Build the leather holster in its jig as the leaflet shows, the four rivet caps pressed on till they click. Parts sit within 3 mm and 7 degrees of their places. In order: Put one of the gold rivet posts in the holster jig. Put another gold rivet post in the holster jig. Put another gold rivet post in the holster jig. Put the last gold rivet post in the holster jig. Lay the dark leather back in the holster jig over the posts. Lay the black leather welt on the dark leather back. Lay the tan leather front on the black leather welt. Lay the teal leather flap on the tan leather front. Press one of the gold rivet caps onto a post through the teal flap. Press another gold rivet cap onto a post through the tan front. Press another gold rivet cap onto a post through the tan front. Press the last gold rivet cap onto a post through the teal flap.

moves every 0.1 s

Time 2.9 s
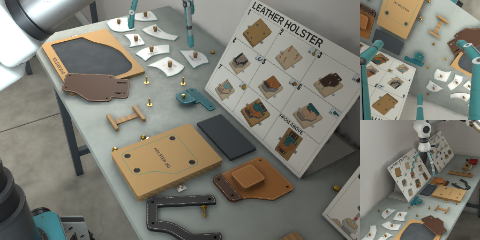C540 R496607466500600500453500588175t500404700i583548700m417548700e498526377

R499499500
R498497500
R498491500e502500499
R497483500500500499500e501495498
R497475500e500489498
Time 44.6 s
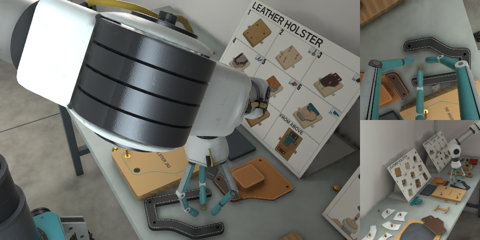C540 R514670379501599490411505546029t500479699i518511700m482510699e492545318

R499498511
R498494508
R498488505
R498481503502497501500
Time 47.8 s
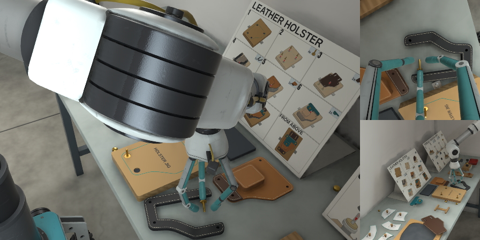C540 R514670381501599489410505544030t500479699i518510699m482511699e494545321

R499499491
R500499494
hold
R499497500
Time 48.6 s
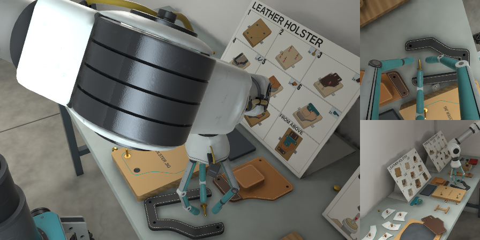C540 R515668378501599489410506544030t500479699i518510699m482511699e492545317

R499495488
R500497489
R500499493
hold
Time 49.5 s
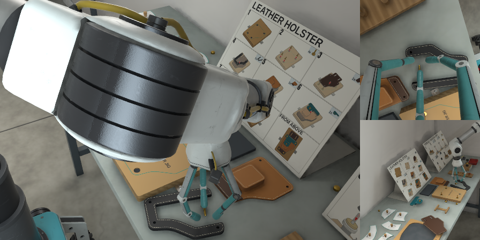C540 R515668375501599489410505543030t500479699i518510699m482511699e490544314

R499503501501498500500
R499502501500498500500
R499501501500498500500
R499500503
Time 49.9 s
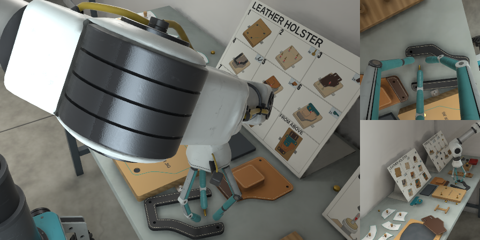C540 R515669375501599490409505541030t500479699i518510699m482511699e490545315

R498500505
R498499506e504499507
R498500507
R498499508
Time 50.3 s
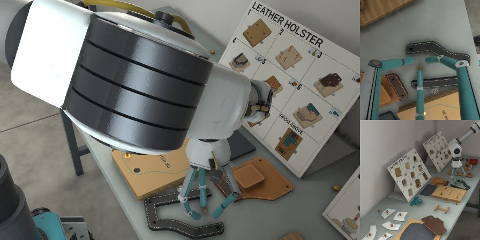C540 R515670377501599490409505540029t500479699i518510699m482510699e491544316

R498500508
R498500508
R498500509m498501501
R498500509
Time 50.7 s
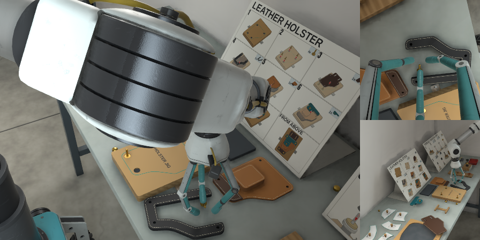C540 R515670380501599490409505540029t500479699i518510699m482510699e492544318

R498500508m497501501
R498500508
R498499508m499500500
R498499508m501500500
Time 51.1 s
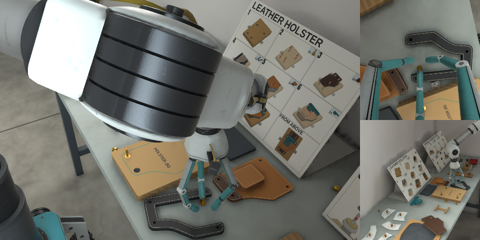C540 R514670383501599490409505540030t500479699i518510699m480511700e494545321

R498498507
R498492505
R498486503
R498479502503496501500
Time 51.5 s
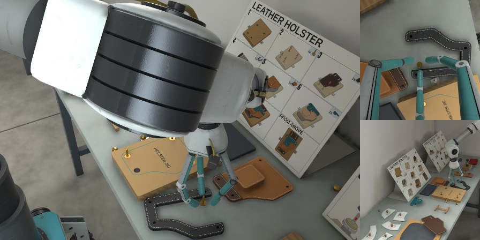C540 R514668384501599490408505540030t500479699i518510699m482511699e494545321

R498476502506493501500
R498479502508491501500
R499484502507492501500t500503500i498499500m502498500
R499490502505494501500t500505500i497498500m504497500
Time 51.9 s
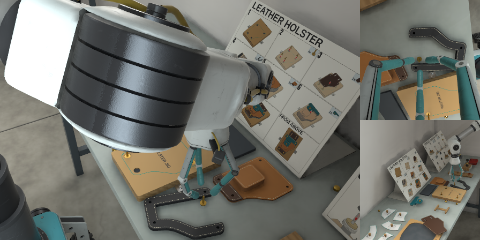C540 R514661385500600498405501531027t500480699i517510699m483510699e491542315

R499494503503496501500t500505500i497498500m504497500
Rt500505500i497498500m504498500
Rt500503500i497498500m503499500
Rt500503499i496498499m504498499
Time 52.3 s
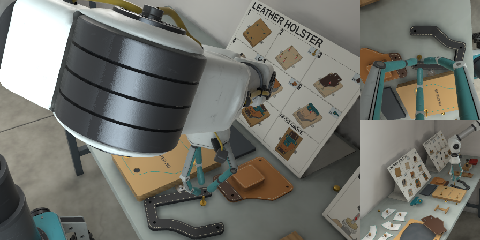C540 R514661386499600500404499529016t500486699i513507699m487507699e490542314

Rt500507497i491495497m510495496
Rt500501500i499500500m501499500
Rt500498501m497501501
R498499501500499500500i504502502
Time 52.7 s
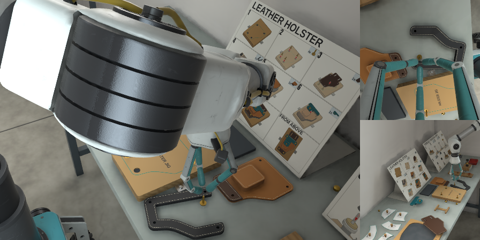C540 R514661386499600500404499529012t500487699i511507699m489506699e490542313

R499498501500497500500t500498501
R499498501500494499500
R500498500500490499500
R500498500500487499500
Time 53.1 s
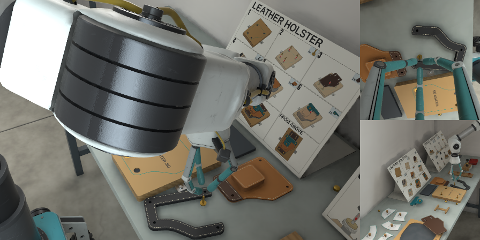C540 R514660386500600500402500521015t500486700i512507699m488506699e490542313

R500498500500486499500
R500498500500487499500
R499498500500489500500
R499498500500492500500
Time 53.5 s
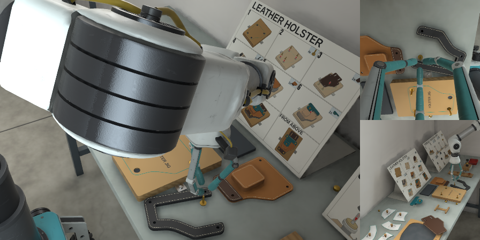C540 R514660386500600500400500507015t500486700i512507699m488506699e490542313

R499498500500495500500
hold
hold
hold
R498505501
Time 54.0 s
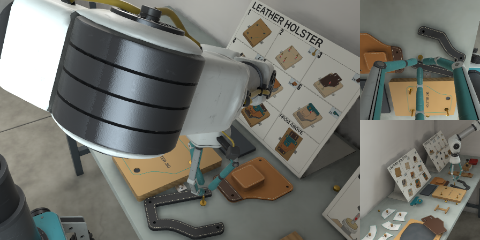C540 R514660386500600500400500503015t500486700i512507699m488506699e490542313

R497512501499499500500e504504507
R497519501e505504508
R498521501
R498518500
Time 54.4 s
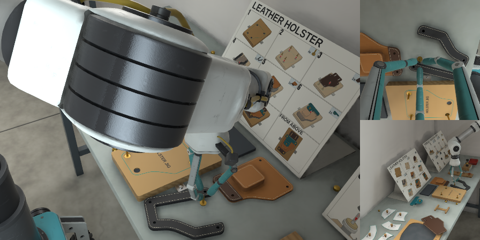C540 R514666386500600499400500503015t500486700i512507699m488506699e491543316

R499513500
R499507500
hold
hold
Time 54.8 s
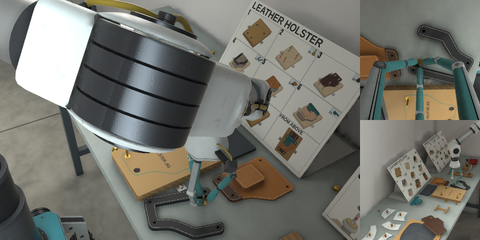C540 R514669386500600499400500503015t500486700i512507699m488506699e492545317

Rt500503500i498499501m502500501
R498499500t500506500i496498501m504498501
Ri496498500m504498500
Rt500506500i494497500m505497500
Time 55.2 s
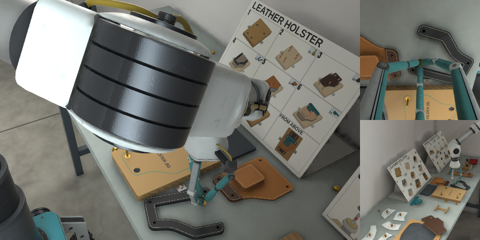C540 R514669386500600499400500503006t500492700i508505700m492505700e492545317

Rt500506500i495497500m505497500
Ri495497500m505497500
Rt500503498i495497497m505497497
Rt500504497i493496496m506496496
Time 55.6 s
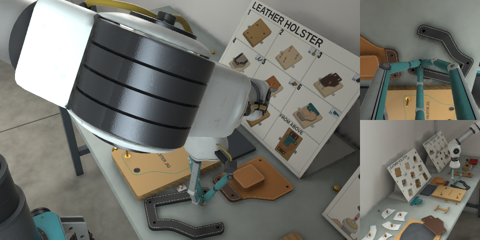C540 R514669386500600499400500503001t500494700i507504700m493504700e492545317

hold
R499497501i494497498m506497498
R499494501t500504499
R499489501
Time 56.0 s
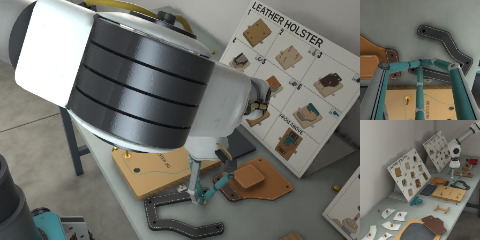C540 R514669386500600499400500503001t500494699i506504700m493504700e492545317

R499485500
R499482500
R498481500
R498484501
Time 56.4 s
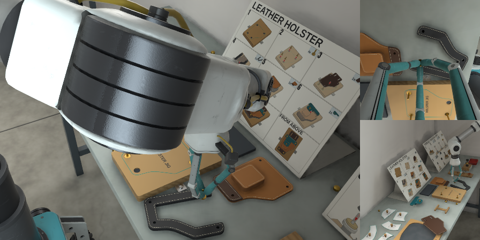C540 R514663386500600500400500503001t500494699i506504700m493504700e491543315

R499487501
hold
R499496500
hold
hold
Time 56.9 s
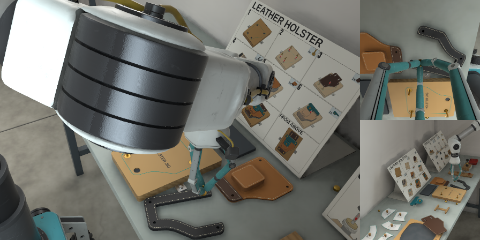C540 R514661386500600499400500503001t500494699i506504700m493504700e490542314

R495495503
R489492506
R477489513
R464489520
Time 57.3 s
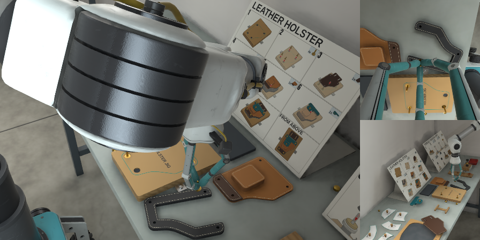C540 R510659388500600500400500503001t500494699i506504700m493504700e490541314

R453490527e507498511
R446492531e510499516
R443493533e513500523
R443495532e514503528
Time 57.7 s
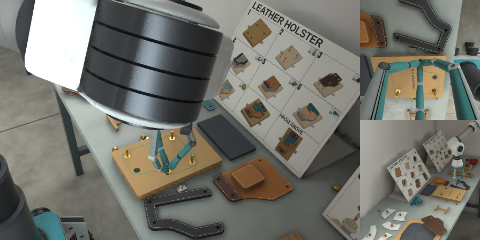C540 R492656399501600500400501503001t500494699i506504700m493504700e494541320

R449496528e513503527
R457496523
R468496517i493497497m507498497
R477497512
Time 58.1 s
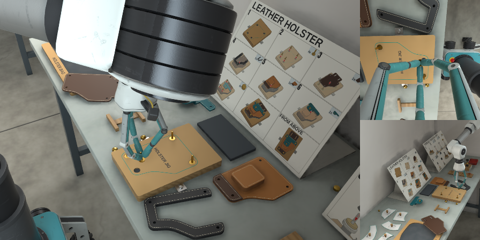C540 R478655406501600499400501502001t500494699i506504700m493504699e498542330

R485498508
R491499505501501500500
hold
hold
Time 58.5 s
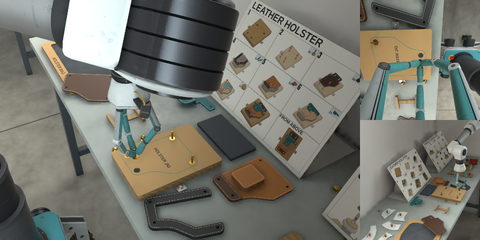C540 R476655408500600500400500503001t500494699i506504700m493504699e499543332

hold
R499503498
R500509496
R500516496
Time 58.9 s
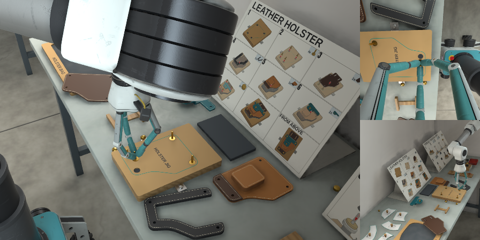C540 R476657407500600500400500503001t500494699i506504700m493504699e499544332

R500519497
R499518498
R499514499
R498510500
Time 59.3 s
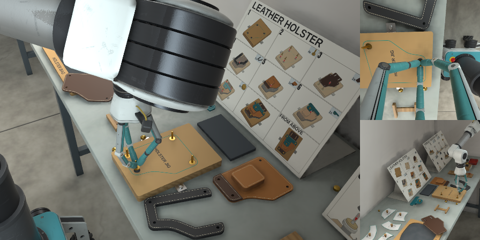C540 R476663406500600500400500503001t500494699i506504700m493504699e498547332

R499507501
R499505501e501499502
Re500500501
R499501500
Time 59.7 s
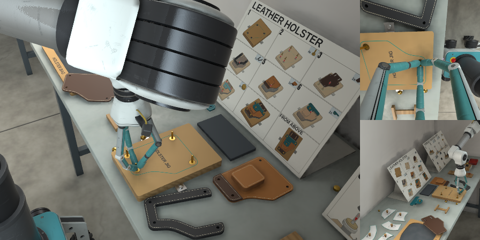C540 R476665406500600500400500503001t500494699i506504700m493504699e499548333

hold
hold
hold
Rt500502499i495498498m504498498
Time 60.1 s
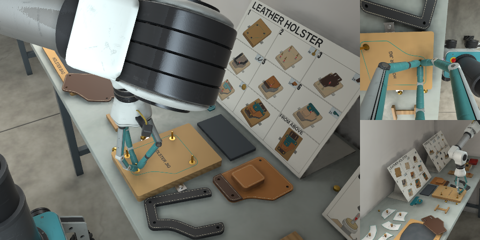C540 R476665406500600500400500503001t500494699i506504700m493504699e499548333

Rt500501500i498499500m501499500
Rt500499500i501500500m499500500
Rt500499500i501501500m499501500
Rt500498500i502501500m499501500
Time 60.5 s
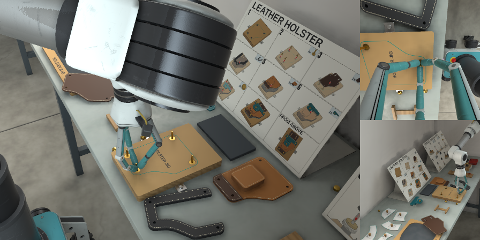C540 R476665406500600500400500503004t500493699i508505700m492505699e499548333

Rt500497500i502501500m498502500
Rt500494500i504502500m496502500
Rm497501500
hold
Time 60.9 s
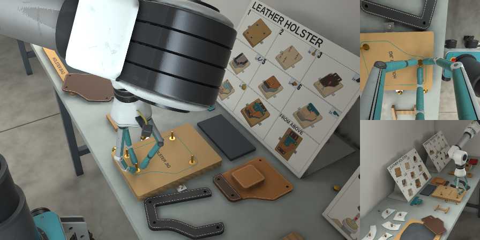C540 R476665406500600500400500503014t500487699i512507700m488506700e499548333

hold
R499498501
R499492501
R498486502t500497500i502501500m498502500
R494479512t500492500i507504500m493504500
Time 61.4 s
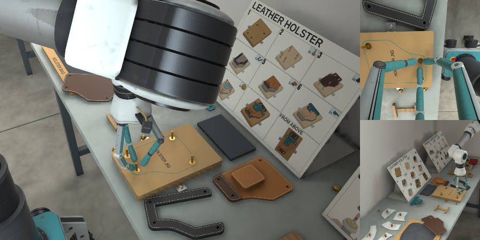C540 R476663407501600500400500503017t500485699i513507700m487507700e499547333

R489477524500499500500t500487500i511507500m489507500
R483480542501499501500t500484500i514508500m486508500e511497537
R479486555t500483500i515509500m485509500e513502552
R477493562501499501500t500483500i516509500m485509500e512505561
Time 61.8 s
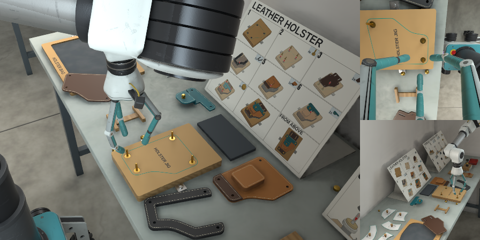C540 R471657421500600501400500502057t500464700i530517700m470517700e502546344

R476497565502499501500t500483500i516509500m485509500e507510563
R475499564t500483500i516509500m484509500e503511563
R475499565502499501500t500483500i515509500m484509500e499512562
R475499564502499501500t500483500i515508499m484509500e496512559
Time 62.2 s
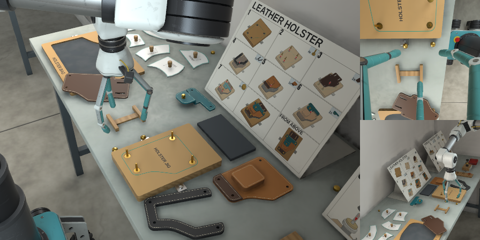C540 R463657443498600502400498501103t500442700i550529700m450529700e504549367

R475499565503499501500t500483500i515508499m485509500e492512558
R475499564t500484500i515509500m485508500e489512556
R475499565503500501500t500484500i515509500m485508500e486511556
R475500565t500486500i513507500m488507500
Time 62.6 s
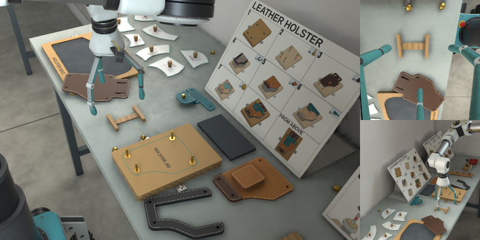C540 R455657465497600505400497501147t500420700i569540700m431540700e500553388

R476501564503499501500
R476503561i503502500
R478506557
R482509545502499500500
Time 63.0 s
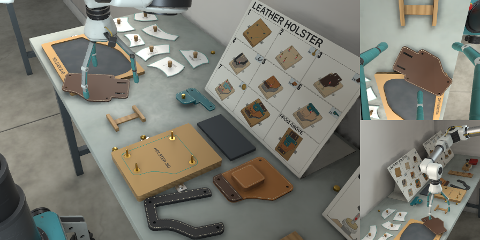C540 R447658486496600506400496500159t500414700i574543700m426543700e493557406

R486512533
R492511519
R495509510502500500500
R498506504
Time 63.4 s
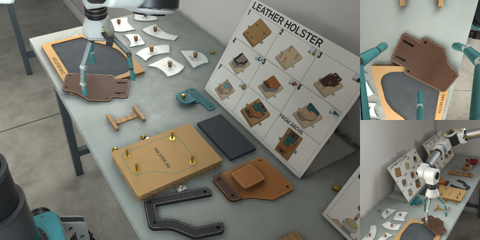C540 R444662493496600507400496499159t500414700i574543700m426543700e488561413

hold
hold
hold
hold
R498505501
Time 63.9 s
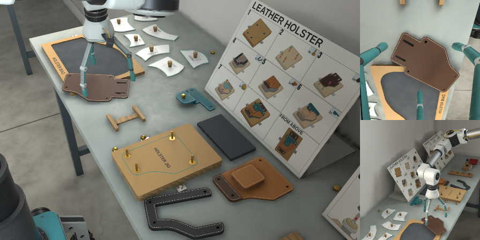C540 R444663493496600508400496499159t500414700i574543700m426543700e488562413

R497512501
R497520502
R497523502
R498520502
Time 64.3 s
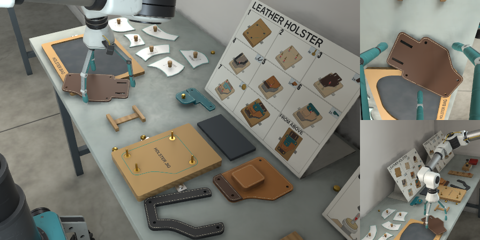C540 R444669493495600508400496499159t500414700i574543700m426543700e486565414

R499514502
R498507501500500500500
hold
hold
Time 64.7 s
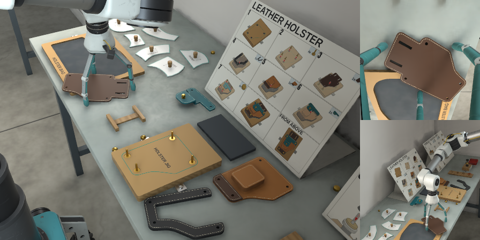C540 R444672494495600508400495499159t500414700i574543700m426543700e485567414

Rt500502500i498499500m501499500
Rt500504500i496498500m503498500
Rt500504500
Rt500504500i495497500m503498499
Rt500504500i495497500m503499499
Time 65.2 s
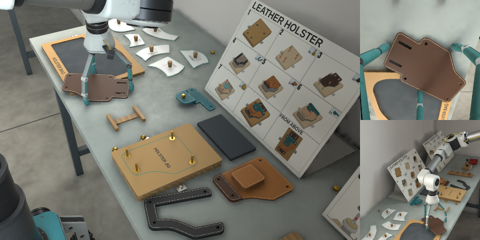C540 R443672494495600508400495499149t500419700i571541699m430540700e485567414

Rt500504500m503498500
Rt500504500i495497500m505497500
Rt500504500i494497501
Rt500504500i494497501m504498500
Ri494496501m504498501
Rt500507501i488493502m511494502
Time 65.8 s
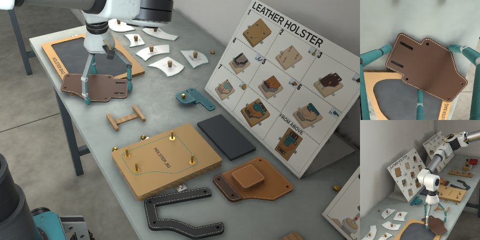C540 R443672494495600508400495499141t500424699i567539699m433538699e485567414

Rt500510501i484491502m515492502
hold
R500498501i484492502
R499495501t500507501
